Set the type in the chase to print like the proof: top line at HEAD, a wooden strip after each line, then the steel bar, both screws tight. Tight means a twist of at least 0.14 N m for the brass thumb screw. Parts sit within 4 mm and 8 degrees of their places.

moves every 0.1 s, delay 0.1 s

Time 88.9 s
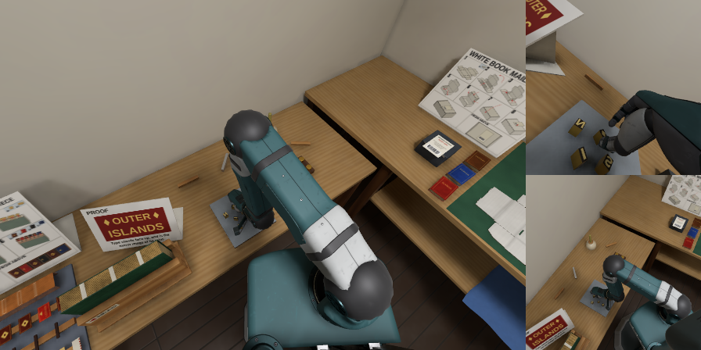C558 R470719350486596525436472571013t515527625i515566626m506543574e492589327 E498558

R496500496520470472500
R497501496520470473500
R498501495519471475500
R499502496515477480500
R499502498511484487500
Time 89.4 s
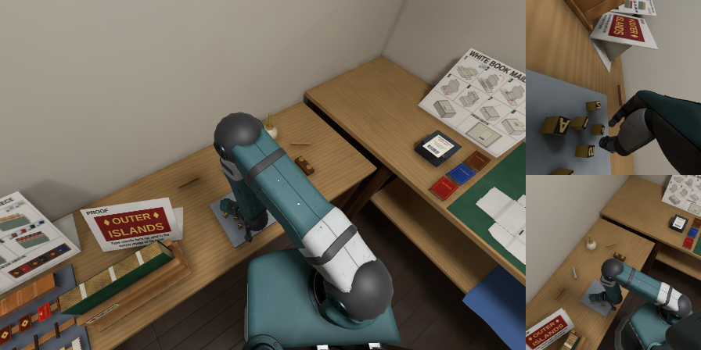C558 R470719349507583555403493524013t515527625i515566626m506543574e489587324 E498558

R500501499506492493500
hold
hold
R498500501
R496500502
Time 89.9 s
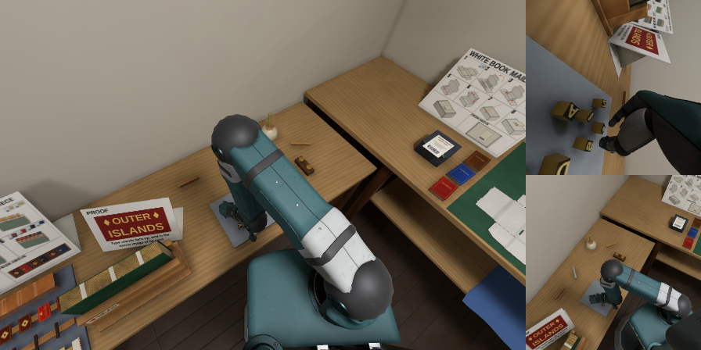C558 R470719349508578562401500513013t515527625i515566626m506543574e488588323 E498558

R497499501500500500500
hold
hold
hold
R501506500t501508500i501494500
R501511500
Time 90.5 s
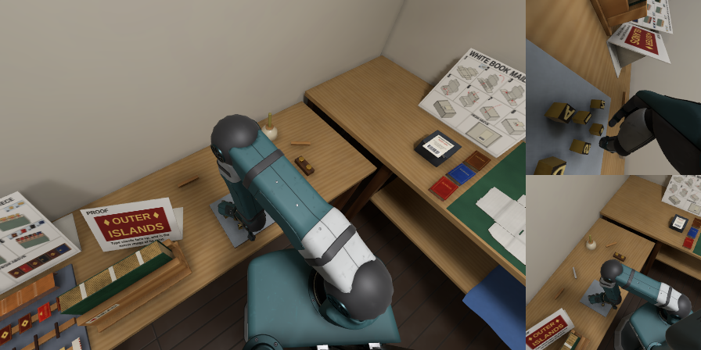C558 R469719349508578562401500513013t515527625i515566626m506543574e487588323 E498558

Rt500508500i500493500
R500502500498501501500t500502499
R499500502489509503500t501503499i500497499m500500499
R499499504480517505500
R500499504478520506500m500500498
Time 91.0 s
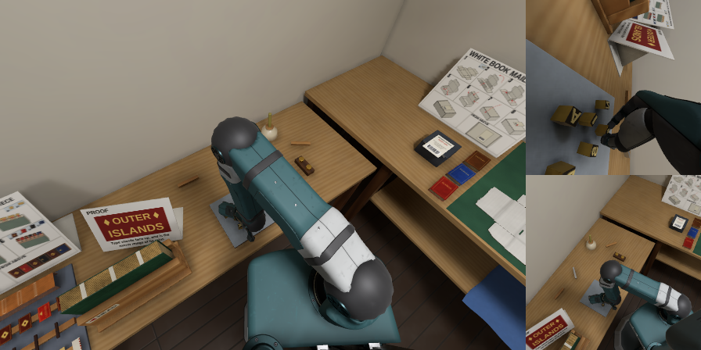C558 R469722349510582556402499518005t514532625i515561626m506543574e488589324 E498558

R500499503482519506500
R499499502489512504500
hold
hold
R500496500t501506499i501496499
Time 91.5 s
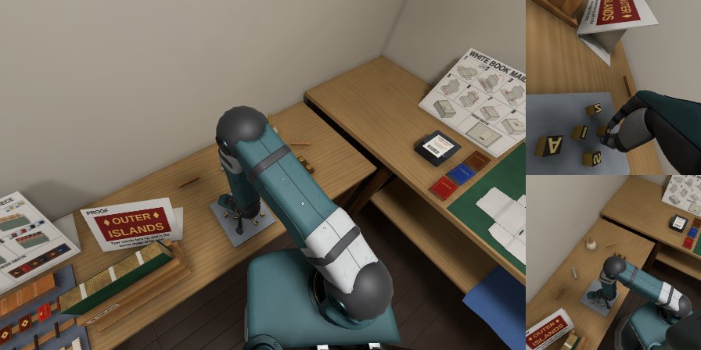C558 R469722350514595529410500544005t515532625i515561626m506544572e491583323 E498558

R501490500t501507498i501495498m500500498
R501481501m500500497
R502475503500501500500t500506498
R512474514500504500500m500500498
R522478527500508500500
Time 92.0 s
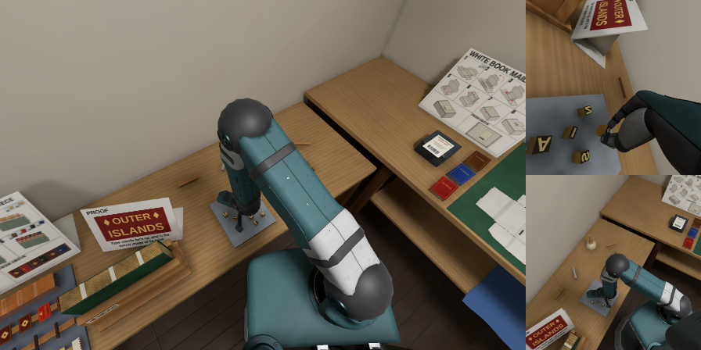C558 R469715350514595529410500544004t515533625i516561625m506544570e493576321 E498558

R531488534500511500500
R537496538500512499500
R541499538500512499500
R544499537500513499500i501494499m500500499
R547499535500513499500t501506498i501493498m500500498
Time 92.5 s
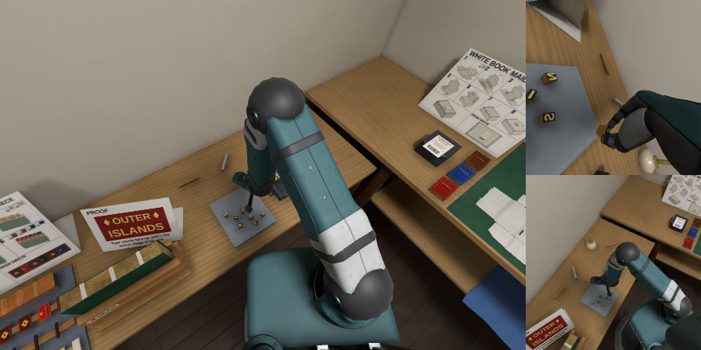C558 R488709370521595525422501563004t515533625i516561625m506544569e511571329 E498558

R549499533501512499500t501507498i501492498
R551499530501512499500t501508498m500500498
R553499528500513499500m500500498
R555499525500513499500
R553500522500512499500m500500498
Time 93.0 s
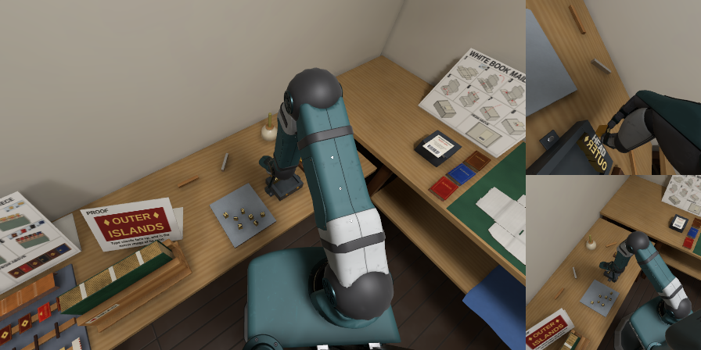C558 R512708385527594519438502578004t515533624i516561626m506544566e524571334 E498558

R540506515500508499500
R525511508500505499500
R512509503
Rt500505499i500494499m500500501
Ri500495499m500500502
